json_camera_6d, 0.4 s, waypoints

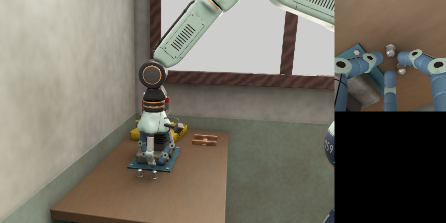R -37 140 882, 0 97 25, -95 8 -31, 24, tips 0 -20 147, 17 10 146, -17 10 147. Base. Camera 411, 1 -97 -25
{"arm": {"position": [-0.037, 0.140, 0.882], "rotation": [0.316, 0.236, -0.919, -0.949, 0.077, -0.306], "gripper": 0.024, "thumb": [0.000, -0.020, 0.147], "index": [0.017, 0.010, 0.146], "middle": [-0.017, 0.010, 0.147]}, "base": [0.000, 0.000, 0.000]}

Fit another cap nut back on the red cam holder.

{"arm": {"position": [-0.039, 0.173, 0.890], "rotation": [0.315, 0.236, -0.919, -0.949, 0.076, -0.305], "gripper": 0.025, "thumb": [0.000, -0.020, 0.147], "index": [0.018, 0.009, 0.146], "middle": [-0.017, 0.010, 0.147]}, "base": [0.000, 0.000, 0.000]}
